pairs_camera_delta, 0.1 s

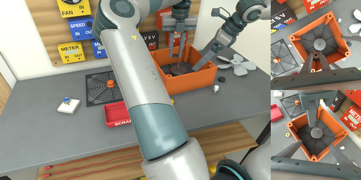R 286 -133 784, -37 53 76, 47 -60 65, 128. L 177 -158 783, 5 75 66, 100 1 -8, 29. Base. Camera 546, -5 -75 -66

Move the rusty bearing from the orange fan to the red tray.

R: position x=+16 y=-22 z=-6 rotation rx=-1.7 ry=+3.5 rz=+1.2 grip=+1 | L: position x=-52 y=+38 z=-30 rotation rx=-0.7 ry=-2.7 rz=-2.6 grip=-29
